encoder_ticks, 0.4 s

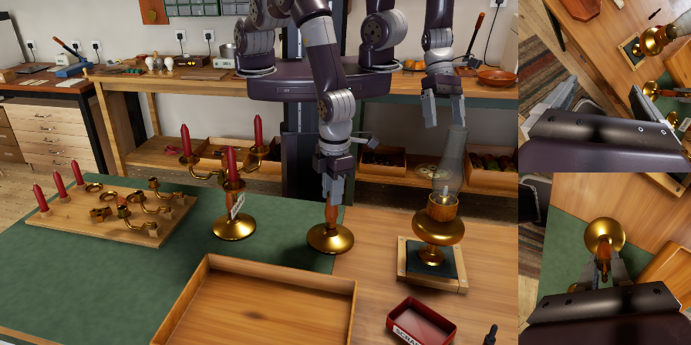R joints -25 58 2 88 0 32 94, 480 10 132, 0 0 -100, 93 37 0, 25. L joints 44 -10 51 134 -45 -30 -148, 301 314 235, 55 5 -83, 43 -87 24, 94. Torso joints 866. Base. Camera 1247 -93 633, -87 -8 -49, -6 100 -5
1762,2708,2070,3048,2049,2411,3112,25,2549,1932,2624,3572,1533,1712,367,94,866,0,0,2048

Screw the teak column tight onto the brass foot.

1764,2705,2085,3042,2056,2405,3644,15,2548,1932,2623,3572,1533,1713,368,94,866,0,0,2048
